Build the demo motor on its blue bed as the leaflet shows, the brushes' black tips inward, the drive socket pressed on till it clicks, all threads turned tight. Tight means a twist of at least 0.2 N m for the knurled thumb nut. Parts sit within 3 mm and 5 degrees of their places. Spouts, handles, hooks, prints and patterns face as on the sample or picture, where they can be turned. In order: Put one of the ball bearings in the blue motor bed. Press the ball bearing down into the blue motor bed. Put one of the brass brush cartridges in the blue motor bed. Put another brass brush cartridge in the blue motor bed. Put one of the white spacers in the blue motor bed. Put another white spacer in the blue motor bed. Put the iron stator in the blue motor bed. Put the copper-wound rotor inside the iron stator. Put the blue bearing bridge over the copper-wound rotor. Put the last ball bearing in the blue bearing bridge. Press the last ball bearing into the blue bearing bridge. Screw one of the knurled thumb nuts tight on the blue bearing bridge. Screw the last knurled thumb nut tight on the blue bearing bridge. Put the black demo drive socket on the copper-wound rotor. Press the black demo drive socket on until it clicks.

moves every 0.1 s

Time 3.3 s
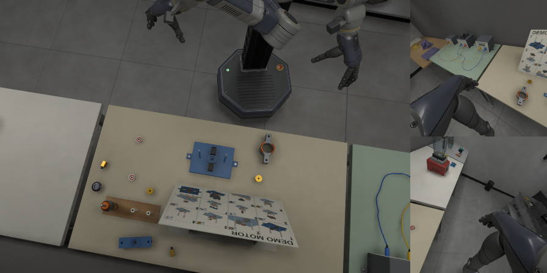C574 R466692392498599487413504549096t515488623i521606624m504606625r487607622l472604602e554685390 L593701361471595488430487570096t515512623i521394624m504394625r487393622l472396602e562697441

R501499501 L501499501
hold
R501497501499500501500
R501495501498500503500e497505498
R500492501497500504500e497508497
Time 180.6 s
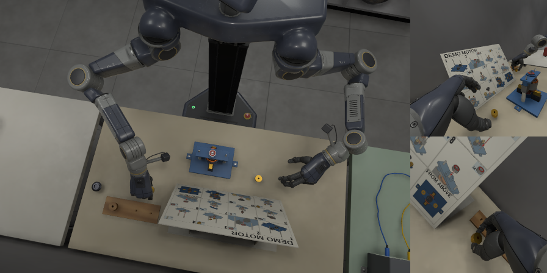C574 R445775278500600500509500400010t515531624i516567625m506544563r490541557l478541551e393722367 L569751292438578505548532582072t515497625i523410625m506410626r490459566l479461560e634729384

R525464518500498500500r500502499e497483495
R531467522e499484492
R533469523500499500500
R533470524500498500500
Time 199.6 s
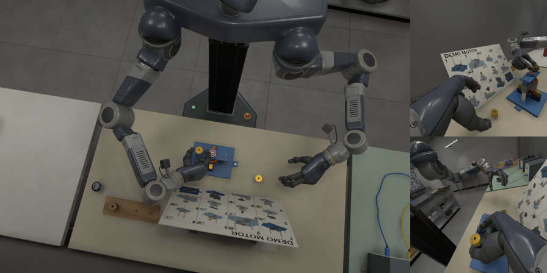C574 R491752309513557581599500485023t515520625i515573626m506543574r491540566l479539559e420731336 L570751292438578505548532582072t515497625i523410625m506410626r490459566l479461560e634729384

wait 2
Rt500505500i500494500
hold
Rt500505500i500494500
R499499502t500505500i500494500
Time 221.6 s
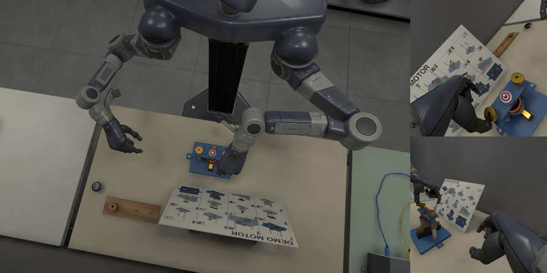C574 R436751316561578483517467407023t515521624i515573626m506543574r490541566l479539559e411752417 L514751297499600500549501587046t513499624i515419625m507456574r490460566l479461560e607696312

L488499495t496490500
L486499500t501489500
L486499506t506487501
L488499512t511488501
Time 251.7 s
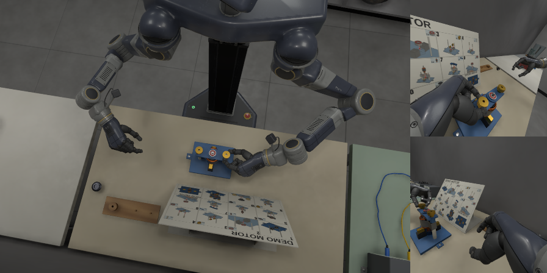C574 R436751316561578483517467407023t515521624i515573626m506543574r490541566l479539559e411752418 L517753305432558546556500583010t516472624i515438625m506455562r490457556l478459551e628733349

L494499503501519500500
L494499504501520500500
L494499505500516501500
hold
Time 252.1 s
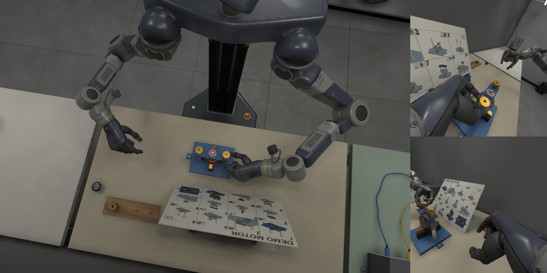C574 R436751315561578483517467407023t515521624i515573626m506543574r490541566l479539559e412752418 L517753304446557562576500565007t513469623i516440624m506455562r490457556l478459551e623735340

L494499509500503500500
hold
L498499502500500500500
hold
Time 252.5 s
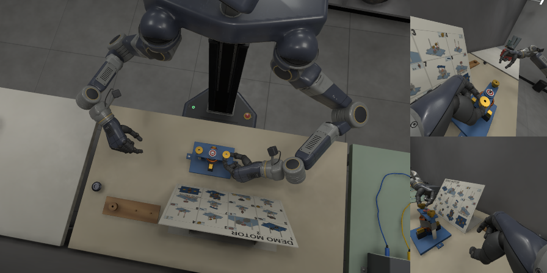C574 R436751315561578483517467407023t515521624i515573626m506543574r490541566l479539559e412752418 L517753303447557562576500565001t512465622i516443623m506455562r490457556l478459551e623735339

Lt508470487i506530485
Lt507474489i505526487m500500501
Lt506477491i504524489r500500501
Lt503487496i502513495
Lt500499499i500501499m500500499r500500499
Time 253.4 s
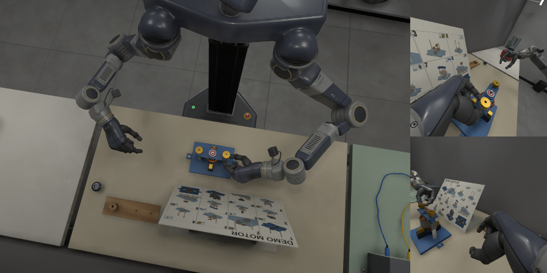C574 R436751316561578483517467407023t515521624i515573626m506543574r490541566l479539559e412752418 L517752303447557562576501564005t509467622i516439624m506455562r490457556l478459551e622735339

Lt505514502i500487500m500501507r500501504l500501503
Lt507515503i499485501m500501505
Lt505510502i499493501m500500506r500501506l501501505
Lt501502501i499499501m500500506r500500504
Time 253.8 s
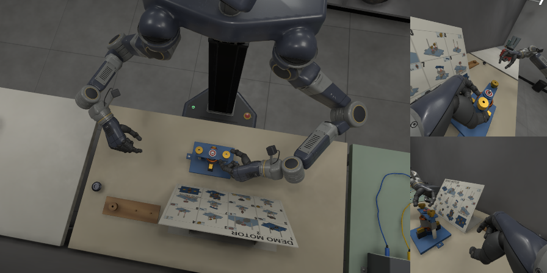C574 R435751316561578483517467407023t515521624i515573626m506543574r490541566l479539559e411752418 L516752304447557563577500564027t516483625i515425625m506456569r490459562l478460556e622735339

Lt499497500r500500503l500500503
Lm500500503r500500502l500500502
hold
Lm500500501r500500502
Lr500501501l501500501
Ri500501500m500500501 Lr500501501
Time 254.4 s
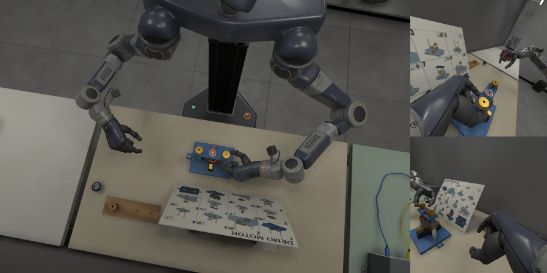C574 R436751316561578483517467407023t515521624i515573626m506543574r490541566l479539559e411752418 L516753304447557563576500564023t515479624i515426626m507457574r490459565l479461559e622735339

Rt500493501i501508501m499501509 Lr500501501
Rt500482501i501520501m498508529
Rt500473500i506524500m499535546
Rt500475497i506520498m500557539
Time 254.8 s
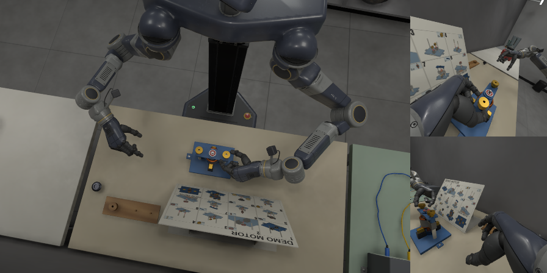C574 R436751316561578483517467407066t515498625i519596626m504563616r490541566l479539559e411752418 L516753304447557563576500564023t515479624i515426626m507457574r490460566l479461559e622735339

Rt500484497i506513497m501546520
Rm502529503
Rm501513499
Ri501501500
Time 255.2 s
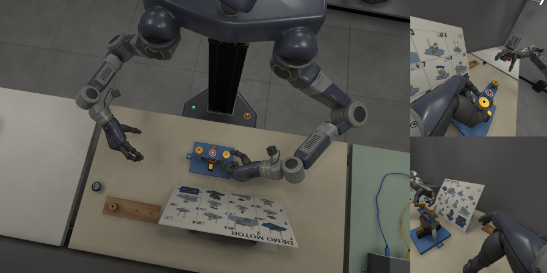C574 R436751316561578483517467407096t515488623i523605624m506605625r490541566l479539559e411752418 L516753304447557563576500564023t515479624i515426626m507457574r490460566l479461559e622735339

Rm500503500
hold
R498500499500500501500t500513501i500488501m500491500 L500496503500501500500
R493502496500500503500t500517501i500484501m500488500 L498490506
R485504490499499505500t500515501i500486501m500488500 L497483506
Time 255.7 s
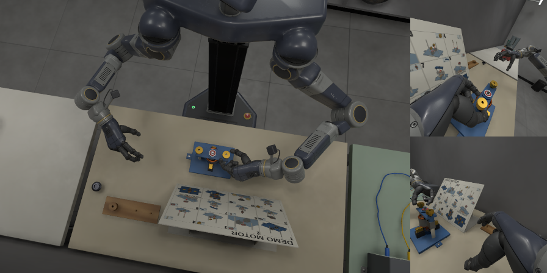C574 R434752315559579483517467407083t515499624i524594625m506599625r490541566l479539559e410751417 L516751305448557563577500564023t515479624i515426626m507457574r490460566l479461559e622735338

R476507482499499508500t500513500i500488500m500488500 L499477504499500499500
R469510477499500510500t500506500i500490500m500488500 L507477501497497499500e509485502
R465511474498500512500t500505500i500496500m500489500 L522482497492492499500e517487520
R464511474498500513500t500504500i500497500m500495500 L536490495489490499500e520495536
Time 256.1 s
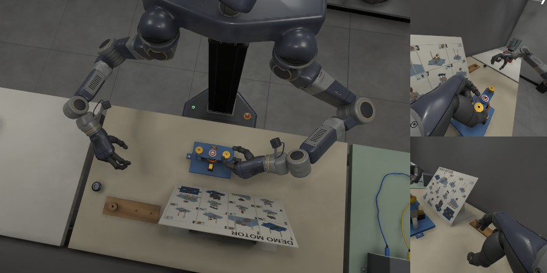C574 R423756306550585483522468408060t515509624i524582625m506585625r490541566l479539559e403747408 L518743305446560559575502566023t515479624i515426626m507457574r490460566l479461559e627729341

R465510474500499513500t500502500m501500500 L545498495488489498500e517502546
R465511473502499513500t500508500i500494500m500498500r500500499l500500499 L549505494488489498500e512508550
R464512472503499514500t500502500i500499500m500498500r499500500l500499500 L549509492488490498500e507511549
R465514472505499516500t501510499i500495499m500493499r500500498l500500499 L548511492488491498500e501513545
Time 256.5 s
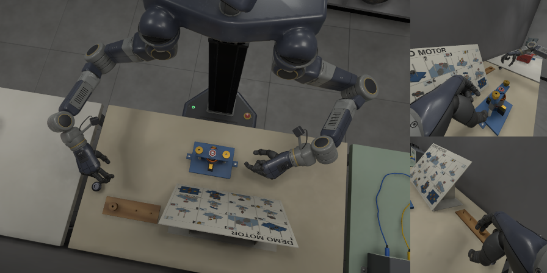C574 R404762293530594486530476408049t515515624i524578626m506581625r490540566l479539559e396739396 L540744300439572534561515578023t515479624i515426626m507457574r490460566l479461559e633732363

R466516472507499517500t500498500i500502500m500499500r500500501l500500501 L548512492489492498500e497514542
R470520475508500517500r500500501 L548512493489492499500e493514538
R476524480507500517500 L546512493489492499500e490515534
R484525487505500514500 L539510494490493499500e490513525
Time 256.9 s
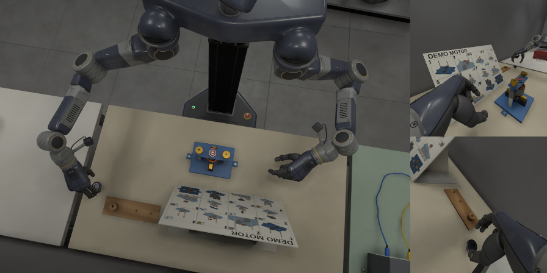C574 R390771282506600497535495407051t515514624i524580625m506580625r490540566l479539560e392730382 L560749296437577513551527581023t515479624i515426626m507457574r490460566l479461559e630738380

R492520495503501507500 L528506496493496498500
R498513500 L516503499496498498500
R500506501 L506501500
L501500501500500500500
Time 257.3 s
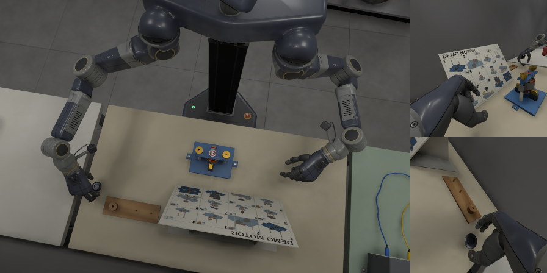C574 R388777281500600500535500406051t515514624i524580625m506580625r490540566l479539560e393730379 L568751294438579505548533581023t515479624i515427626m507457574r490460566l479461559e628741385

hold
L500500501
R501501502
R502505502
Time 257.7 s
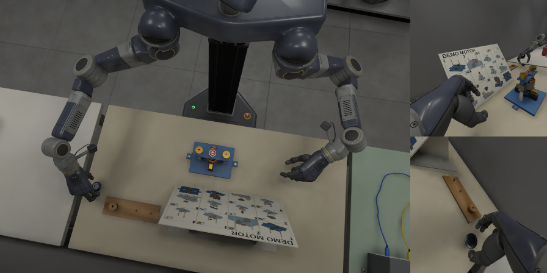C574 R388778281500600500535500406051t515514624i524580625m506580625r490540566l479539560e393730379 L568751294438579505548532581023t515479624i515426626m507457574r490460566l479461559e628741385

R502508501
R502510501
R502509501
R501507501
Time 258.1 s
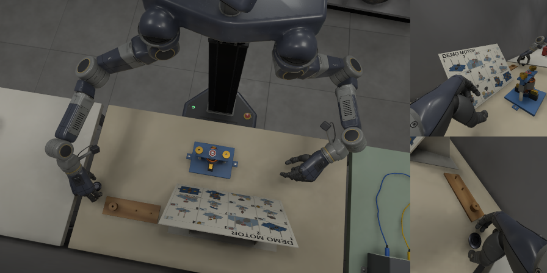C574 R388782281500600500535500406051t515514624i524580625m506580625r490540566l479539560e394733379 L568751294438579506548532581023t515479624i515427626m507457574r490460566l479461559e628741384

R500505501
hold
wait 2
Rt500505500i500495500m500495500
hold
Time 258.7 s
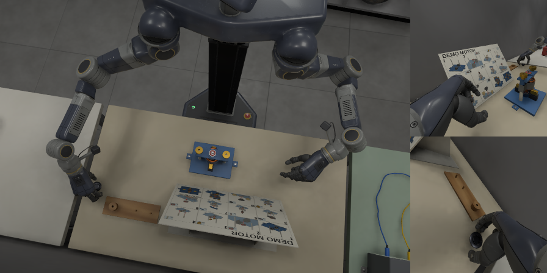C574 R388783281500600500535500406050t515515624i524579626m506579625r490540566l479539560e394733379 L568751294438579506548532581023t515479624i515426626m507457574r490460566l479461559e628741385

R499499500t500505500i500495500m500495500
Rt500504500i500495500m500495500
Rt500504500i500495500m500495500
R501499501t500504500i500494500m500495500
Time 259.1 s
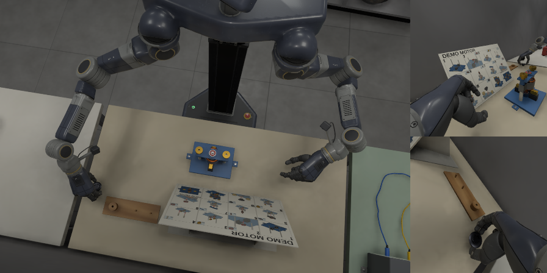C574 R388783280500600500535500406038t515520624i524573626m506573625r490540566l479539560e394733379 L568751294438579506548532581023t515479624i515427626m507457574r490460566l479461559e628741384

Rt500504500i500494500m500495500
Rt500499500i500499500m500495500
Rt500502499i500498499m500499499
Rt501508499i499496499m500499499r500500498l500500498
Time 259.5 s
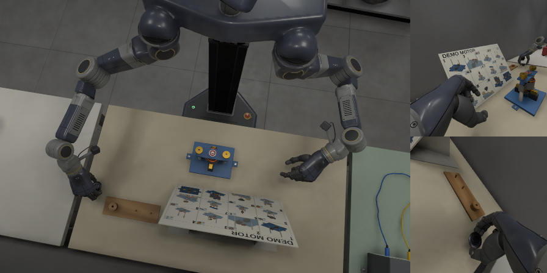C574 R388783280500600500535500406034t515519624i524569626m506568626r490540566l479539560e394733379 L568751294438579506548532581023t515479624i515427626m507457574r490460566l479461559e628741385

Rt501512498m500498499r500500497l501500497
Rt501510498i499496499m500497499r500500497
Ri499494499m500496499r500500497l501501497
Rr500500497
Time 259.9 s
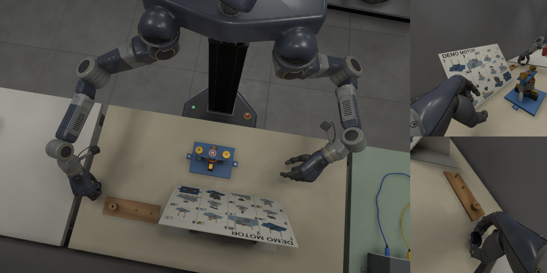C574 R388783280500600500535500406033t515522624i524570626m506569625r490540563l479539556e394733379 L568751294438579506548532581023t515479624i515427626m507457574r490460566l479461559e628741385

R500498501r500500497l500500498
R501491501i500494499r500500497l500500498e497494501
R504483502499499500500e495490502
R516475505r500501497l500501498
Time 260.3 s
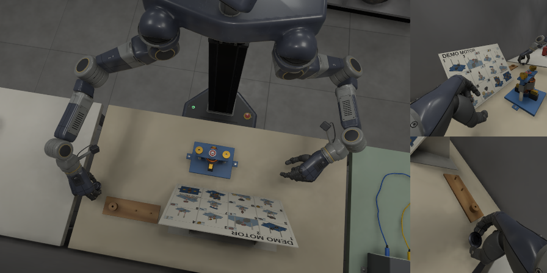C574 R389780281500600499535499406032t515522624i524569626m506569625r490540559l479540554e393731380 L568751294438579506548532581023t515479624i515427626m507457574r490460566l479461559e628741384

R530469508500499500500
R541471511
R546475512500499500500r500501498l500501498e496493510
R549479513500499500500e496492507
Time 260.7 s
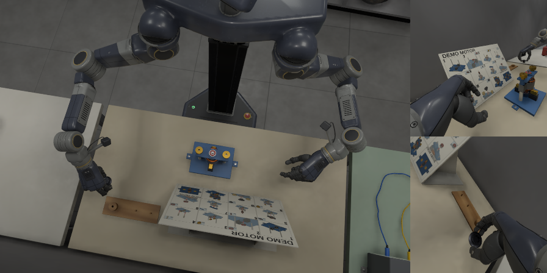C574 R405768284500600499536499407032t515522624i524569626m506569625r490541557l478541552e391728385 L568751294438578506548532581023t515479624i515427626m507457574r490460566l479461559e628741385

R550481513e497493503
R549482513501499500500r499502499e498494498
R549482513e498493494
R550482513500499499500e498491492
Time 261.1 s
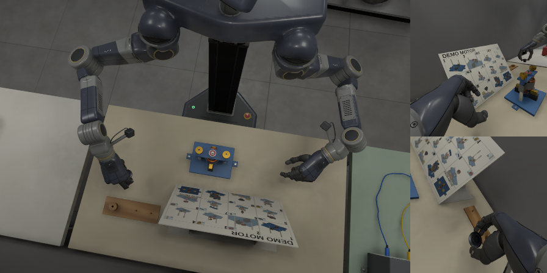C574 R424761289499600500537500407032t515522624i524569626m506569625r490543556l478542551e390725385 L568751294438579506548532581023t515479624i515427626m507457574r490460566l479461559e628741384

R550482512
R550483512500499500500
R549483513500498500500
R549482513e502488474
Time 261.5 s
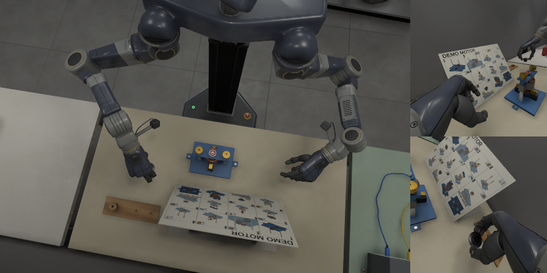C574 R446753294499600499539500408032t515522624i524569626m506569625r490543556l478542551e390721378 L568751294438579506548532581023t515479624i515426626m507457574r490460566l479461559e628741384

R550482513e504483468
R550482513500499500500e508483462
R550482513e512483459
R550483513e517482456
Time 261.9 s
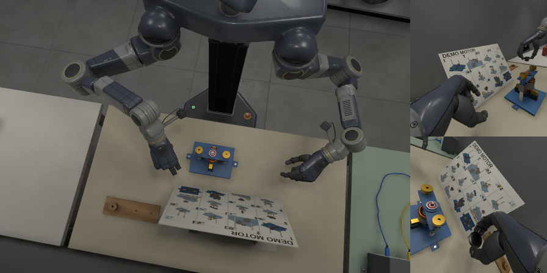C574 R470745300499600499541500409032t515522624i524569626m506568625r490543556l478542551e393714362 L569751294438578506548532581023t515479624i515427626m507457574r490460566l479461559e628741384

R549483513500499499500e522479456
R550485513
R550487513500499499500
R547496512501499500500
